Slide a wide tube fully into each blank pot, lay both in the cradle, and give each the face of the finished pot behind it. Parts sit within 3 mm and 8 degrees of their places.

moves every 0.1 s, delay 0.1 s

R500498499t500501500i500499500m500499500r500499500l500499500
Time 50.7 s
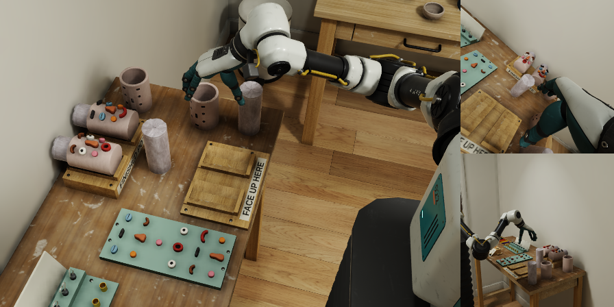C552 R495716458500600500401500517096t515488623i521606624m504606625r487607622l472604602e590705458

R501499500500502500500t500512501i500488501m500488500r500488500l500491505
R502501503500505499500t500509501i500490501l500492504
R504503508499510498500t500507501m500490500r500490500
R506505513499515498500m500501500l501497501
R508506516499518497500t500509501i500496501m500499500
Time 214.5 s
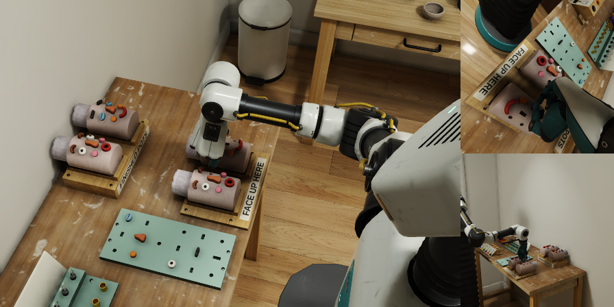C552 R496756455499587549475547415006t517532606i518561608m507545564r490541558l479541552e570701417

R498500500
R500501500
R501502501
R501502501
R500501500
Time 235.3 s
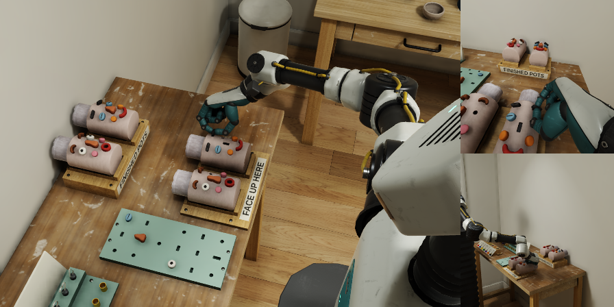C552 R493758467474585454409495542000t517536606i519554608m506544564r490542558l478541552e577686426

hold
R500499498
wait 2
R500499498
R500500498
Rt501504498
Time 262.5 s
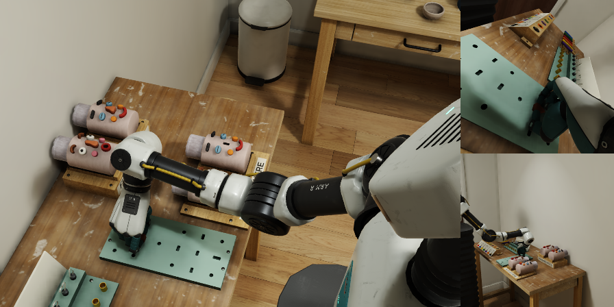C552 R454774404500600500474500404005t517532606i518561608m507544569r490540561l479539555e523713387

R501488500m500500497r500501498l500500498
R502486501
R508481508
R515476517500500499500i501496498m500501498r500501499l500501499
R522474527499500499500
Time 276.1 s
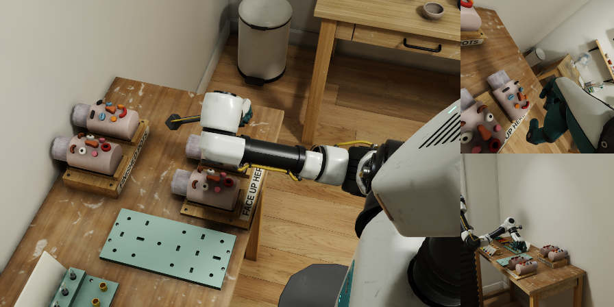C552 R505736450523597501495500600029t516517607i516577608m507543575r490540566l479539559e571713405

R497492507
hold
hold
hold
R499499499500499500500
hold
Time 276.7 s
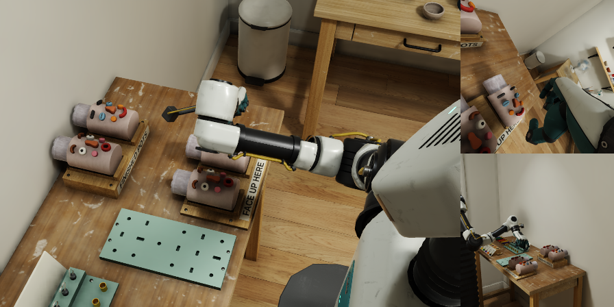C552 R504733453526597502492500600029t516517607i516577608m507543575r490540566l479539559e568711408

hold
hold
R500498498
hold
hold
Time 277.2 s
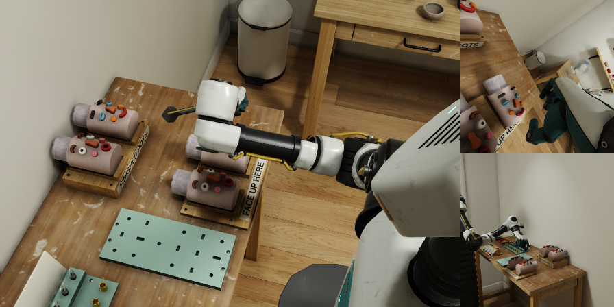C552 R504733453526597502491500600029t516517607i516577608m507543575r490540566l479539559e568711408

hold
hold
hold
hold
hold
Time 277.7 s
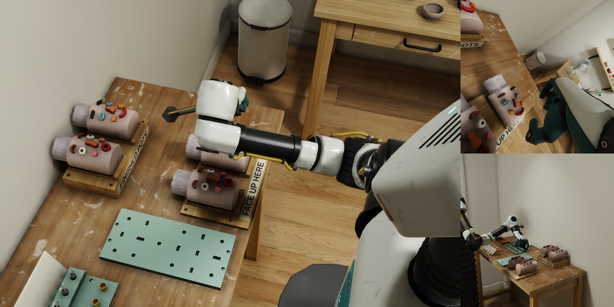C552 R504733453526597502491500600029t516517607i516577608m507543575r490540566l479539559e568711408

done
